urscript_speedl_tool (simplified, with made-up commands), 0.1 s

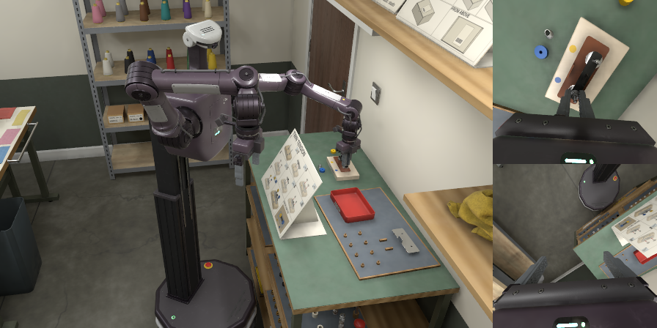R -2 741 1097, 0 100 0, 39 0 92, 110. L 460 1171 1793, -1 100 0, 87 0 49, 15. Base. Camera 1238, -1 55 84, 100 1 0

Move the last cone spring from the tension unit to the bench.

right: speedl(in_tool([0.000, 0.000, 0.000, 0.00, 0.00, 0.00]), a=5)
right: rq_move(0)
left: speedl(in_tool([-0.001, 0.004, -0.038, 0.00, 0.00, 0.00]), a=5)
left: rq_move(238)
set_base([0.000, 0.000, 0.00])
